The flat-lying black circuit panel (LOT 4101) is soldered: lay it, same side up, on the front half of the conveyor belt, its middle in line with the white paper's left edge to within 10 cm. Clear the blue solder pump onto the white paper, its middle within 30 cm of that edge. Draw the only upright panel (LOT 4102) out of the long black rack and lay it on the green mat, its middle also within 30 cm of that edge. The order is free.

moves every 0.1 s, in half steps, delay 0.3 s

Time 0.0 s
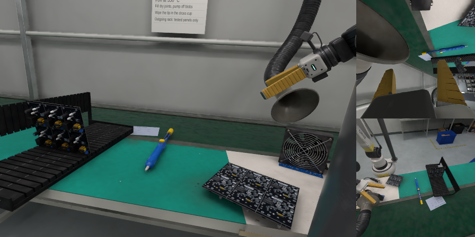C515 R574513405438561549451519415111e583410295

hold
R498502498500498498500
R493504493500494496494
R486506485497488490500
R479510478494480485494
R473512473494474481500
R470514469494470479494
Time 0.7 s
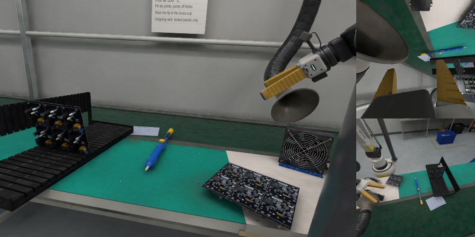C515 R572514403438563546455520413105e582410295

R468516467494470479500
R468516467493470477493
R468516467493470477500
R470516467493468477494
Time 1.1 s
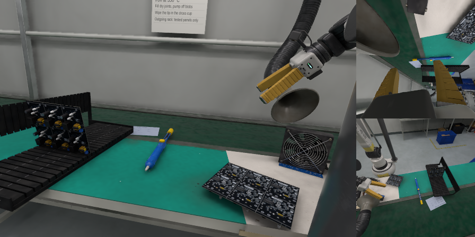C515 R566517397440574531476521405094e580409293

R468520467491468477500
R468524469491470477494
R468526467493470477500
R470528467493468477493
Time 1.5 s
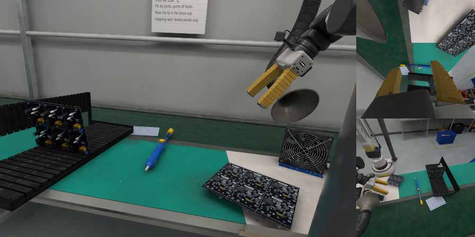C515 R560520391448584515501518402082e578409292

R470528467493468477500
R470528469491470477494
R468528467491470477500
R470530467493470477493
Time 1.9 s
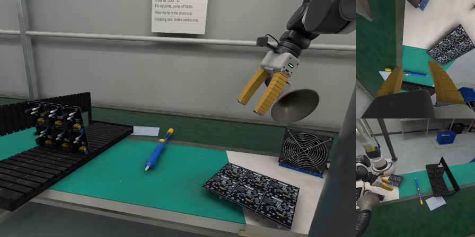C515 R554526384462592501525511404070e575409293

R470530469494470479500
R470528469494468479494
R471528471491468477500
R470532467491470477493
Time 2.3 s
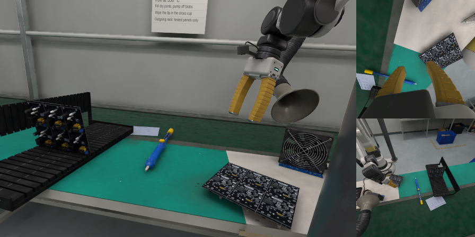C515 R547532377478597489545500411059e572410297

R470534469494470479500
R470538469494470479493
R468540469493470477500
R468542469491470477494
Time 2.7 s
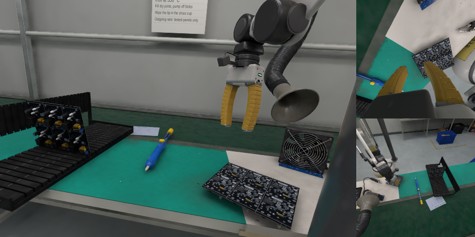C515 R541538371498598482563487423048e567412302

R470540469491470477500
R470542469491470477494
R471540471494472479500
R473536473494474481497
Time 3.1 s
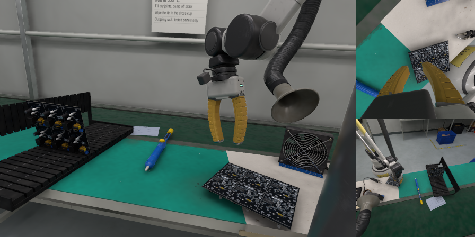C515 R535547365519596479575472439037e557416309

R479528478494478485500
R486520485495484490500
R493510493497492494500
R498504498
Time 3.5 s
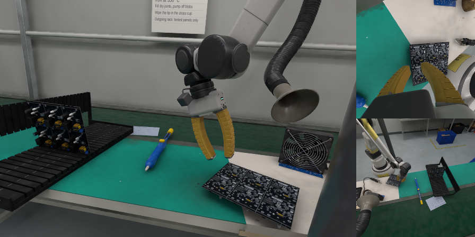C515 R530554360535592480579460454031e548420314

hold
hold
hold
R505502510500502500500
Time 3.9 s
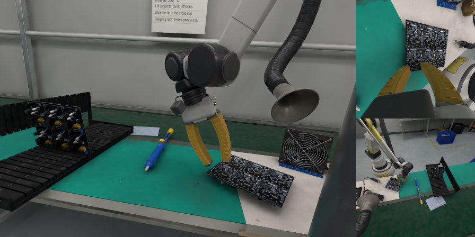C515 R528556358540590481580456459031e544423316

R511504523498504500500
R519508542498506500500
R524512556500508498500
R526524553500508498500
R522534540500506498500
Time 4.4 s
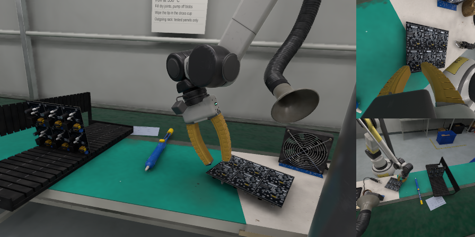C515 R530556361539590479579456458031e544424319

R520538520
R519536504
R517526492
R519516490
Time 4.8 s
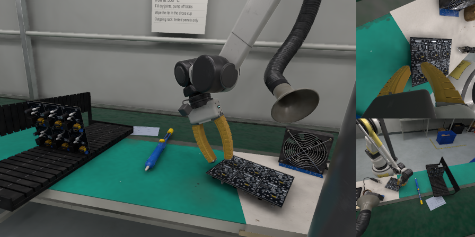C515 R535562371539589476576455454031e544430328

R519514488
R523514487
R523514485
R523514487498500498466
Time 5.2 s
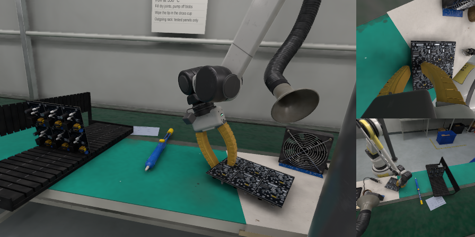C515 R538565370539589477577455454032e545431329

hold
R517516490
hold
hold
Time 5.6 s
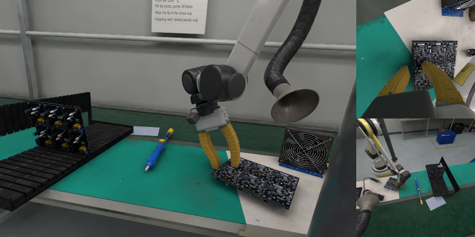C515 R539565369537590478578457454037e546429328

hold
hold
hold
R502506498
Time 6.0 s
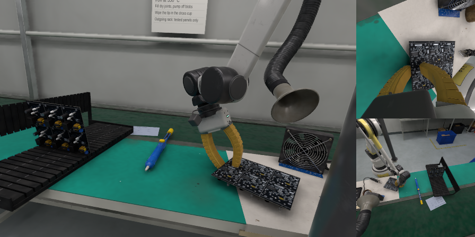C515 R541566368540589477576454454022e545430329

R504496498
R508476495
R509456493
R513438491500498504500
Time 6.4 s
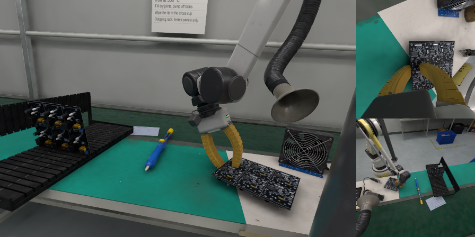C515 R541565368540589477576454454022e545430328

R515424490500498502500
R519410490500496500500
R521402488500492498500
R525400485498486498500
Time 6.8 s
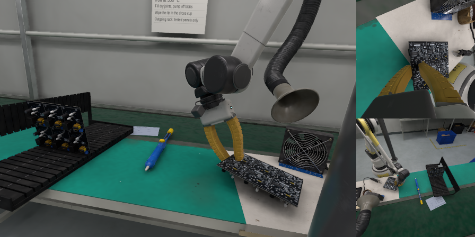C515 R543556367540589477576454455013e551423320

R526398483498484496500
R530402483497480494500
R526416483497480494500
R521436488497484494500
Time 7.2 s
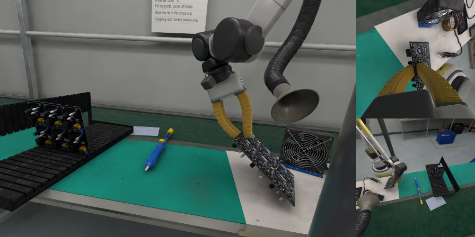C515 R547539365542588478578453459002e557415308

R513458493497490494500
R508480497
R502492498500498498500
hold
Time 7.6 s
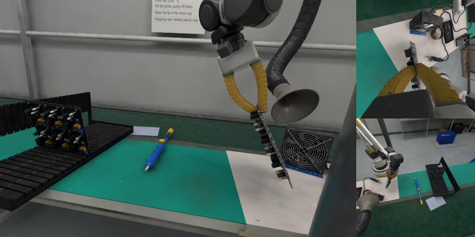C515 R553521362547586483581450471000e565409292

R500500500
R500500502
R500500514500498498500
R497498530500496496500
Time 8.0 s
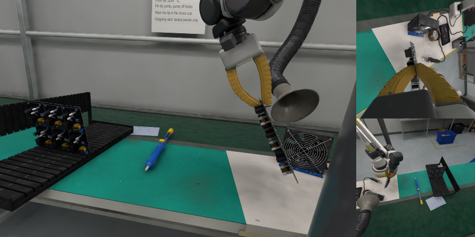C515 R553519361549586483581449472000e566409291

R494500559501492494500
R493500583503490490500
R491502604503486488500
R490504614500484486500
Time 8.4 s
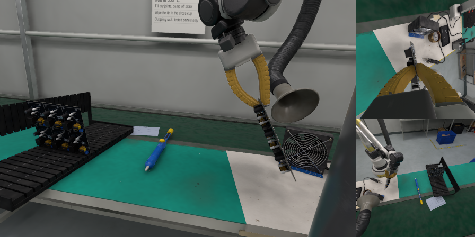C515 R553519365550585484581447474000e563410295

R493506616500484486500
R495508617502484484500
R499514615502482484500
R501516615500482484500
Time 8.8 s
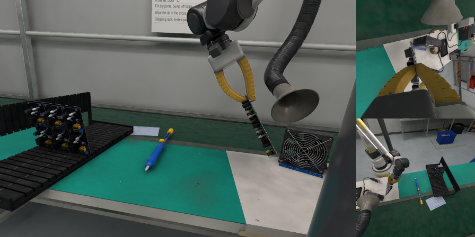C515 R551519387558580489578441481000e556417312

R501522615500482482500
R503526616498482480500
R505530614498482478500
R508532608498482480500
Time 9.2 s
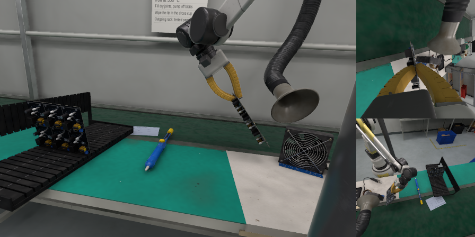C515 R552522410568574496573432490000e549428328

R509542598498484480500
R507550578498486482500
R496556551499490488500
R483558526499494494500
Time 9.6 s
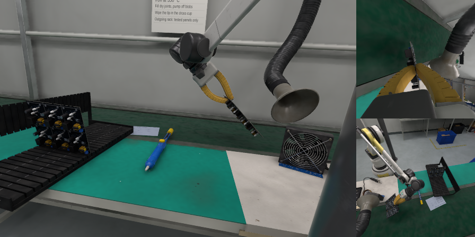C515 R553529433577563503563423500000e543445343

R467560508
R458564501
R453568497
R455574495
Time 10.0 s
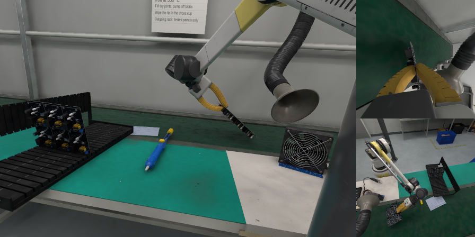C515 R551540442582558506557418504000e539458350

R461576496498500502500
R470570497
R480556498499500506500
R488540499
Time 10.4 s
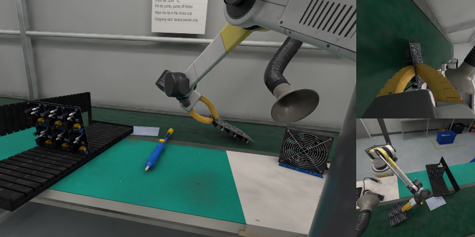C515 R543552442582556507556417504002e534467352

R494526499500500502500
R496516500
hold
R500502500
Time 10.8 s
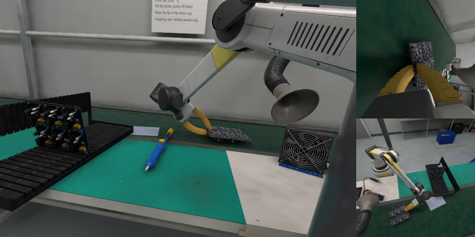C515 R539565441582557506557418504004e531478354

hold
hold
R500500500498500502512
hold
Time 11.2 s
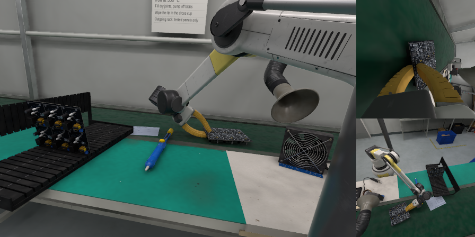C515 R538566441582557506557418504005e531479354

hold
hold
hold
hold
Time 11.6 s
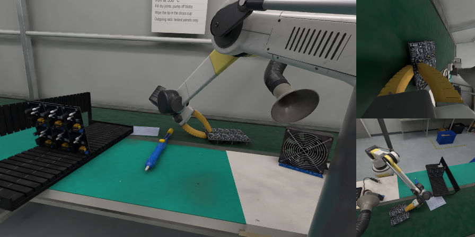C515 R539566441582557506557418504016e531478354

R492502499
R484500498
R470490497
R461476494500500502503
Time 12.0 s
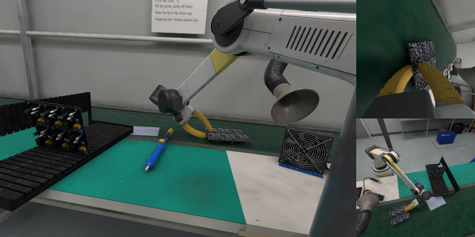C515 R538566441582557506557418504016e531478354

R460464486501502508500
R465460476502504514507
R470468463500506522500
R473480453501508528504
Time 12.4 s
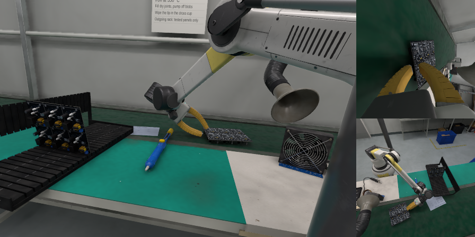C515 R531562440581559506559419504019e529476352

R472488445502510534500
R468490443500510536505
R460492444500510536500
R456494445500512538505
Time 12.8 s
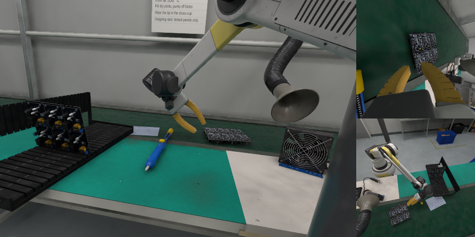C515 R525557431569573503573431499032e531461347

R450494445500512538500
R448494447500512538504
R444492450500510536500
R440492448500510538505
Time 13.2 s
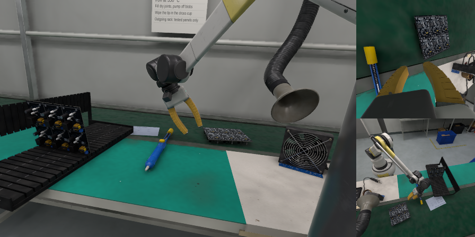C515 R516555419548588500588452493044e535447339

R436492451500510538500
R432494453500510536504
R431494455500510534500
R433494459502510532500
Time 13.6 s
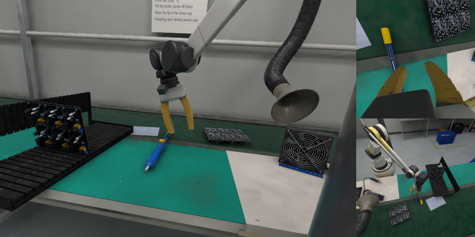C515 R504554409524597498596476486054e538437332

R451494471501506524500
R468498481500504516500
R485500494
hold
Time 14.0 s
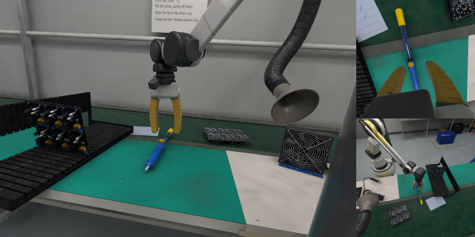C515 R491552401503600499598497480059e540432327

hold
hold
R500500500
hold
R500508500
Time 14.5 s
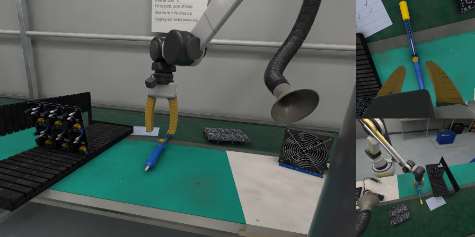C515 R489552400500600498598500479059e540431326

R500518502
R500532502500498500500
R500544502
R500548502500498500500
R500546502
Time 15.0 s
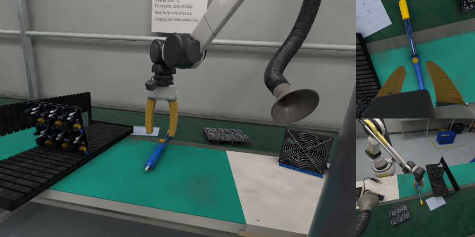C515 R489556400500600498598500480059e539433328

R500538500
R500528500
R500518500
R500512500
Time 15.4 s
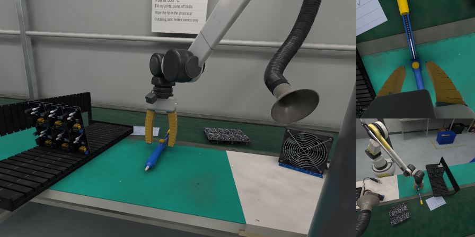C515 R489565400500600498598500480059e536437332

hold
hold
R500500500500500500460
R500500500500500500460
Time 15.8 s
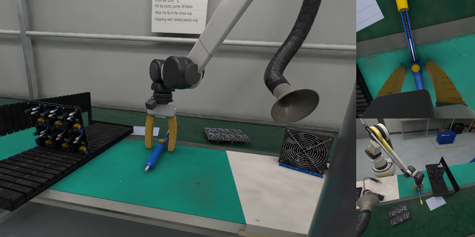C515 R489568400500600498598500480059e536439333

R500500500500500500460
hold
hold
R500500500500500500460
R500500500500500500470
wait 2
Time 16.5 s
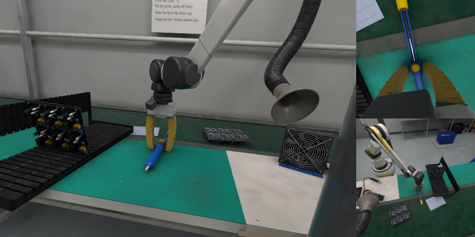C515 R489568400500600498598500480026e536439333

hold
hold
hold
R502492500
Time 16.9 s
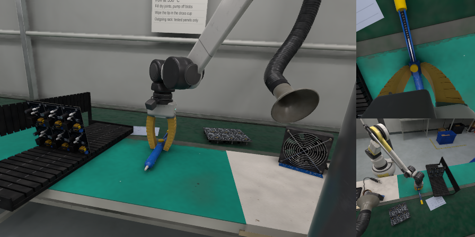C515 R489568400500600498598500480026e536439333

R506482497
R519466490
R534456482
R557454472
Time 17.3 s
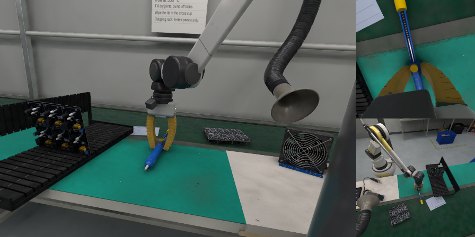C515 R490566400500600498598500480026e536438332

R574462464
R588478456
R595490453
R601498451
